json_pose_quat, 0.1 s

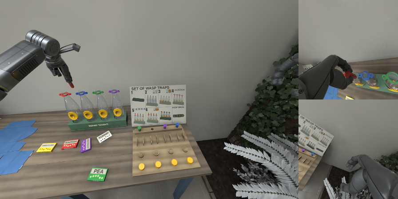R 378 -440 481, 0 0 -100, 100 -8 0, 52, tips 15 13 124, 24 80 125, 7 80 125, -10 40 66, -21 39 59. L 614 446 383, -1 0 -100, -79 -61 1, 9, tips 16 -35 124, 24 -59 125, 7 -60 125, -10 -42 57, -22 -42 51. Base. Head 0 36. Camera 82 0 644, 81 0 -59, 0 -100 0
{"right": {"position": [0.378, -0.440, 0.481], "rotation": [0.000, -0.736, -0.677, 0.000], "gripper": 0.052, "thumb": [0.015, 0.013, 0.124], "index": [0.024, 0.080, 0.125], "middle": [0.007, 0.080, 0.125], "ring": [-0.010, 0.040, 0.066], "little": [-0.021, 0.039, 0.059]}, "left": {"position": [0.614, 0.446, 0.383], "rotation": [0.003, 0.897, -0.441, -0.002], "gripper": 0.009, "thumb": [0.016, -0.035, 0.124], "index": [0.024, -0.059, 0.125], "middle": [0.007, -0.060, 0.125], "ring": [-0.010, -0.042, 0.057], "little": [-0.022, -0.042, 0.051]}, "base": [0.000, 0.000, 0.000], "head": [0.002, 0.627]}

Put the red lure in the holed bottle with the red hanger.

{"right": {"rotation": [0.001, -0.736, -0.677, 0.000]}, "left": {"position": [0.620, 0.505, 0.374], "rotation": [0.001, 0.898, -0.441, -0.001], "gripper": 0.000, "thumb": [0.016, -0.041, 0.123], "index": [0.023, -0.057, 0.124], "middle": [0.007, -0.056, 0.124], "little": [-0.021, -0.042, 0.051]}, "head": [0.004, 0.629]}
